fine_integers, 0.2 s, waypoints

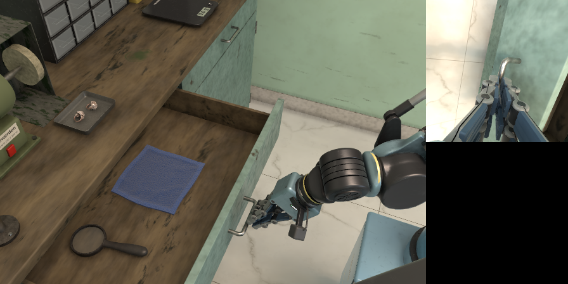R 108 444 93, 1 56 -83, 0 83 56, 5. Camera -425 324 868, 64 28 -71, 40 -92 0
10789,44429,9253,26,29953,9243,468

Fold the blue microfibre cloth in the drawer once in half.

11227,44074,13605,29,30308,8090,1983
